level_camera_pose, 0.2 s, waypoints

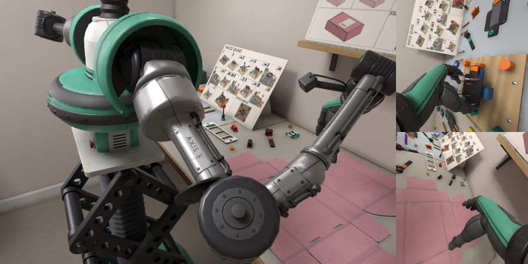R 295 310 523, 1 100 1, 19 -1 98, 96, tips 15 -12 123, 21 106 124, 4 106 125, -13 107 122, -28 104 102. L -241 422 1307, 8 91 40, -98 0 20, 74, tips 15 2 125, 23 -96 125, 6 -77 125, -10 -43 56, -22 -42 51. Base. Camera 494, 0 47 88, 100 1 0
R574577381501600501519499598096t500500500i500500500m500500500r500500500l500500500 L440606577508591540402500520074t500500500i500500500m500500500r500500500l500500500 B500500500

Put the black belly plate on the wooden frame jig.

R574577381500600500519500598096 L440606577508591540402500520058t502487501i499513501m500501500r501501501
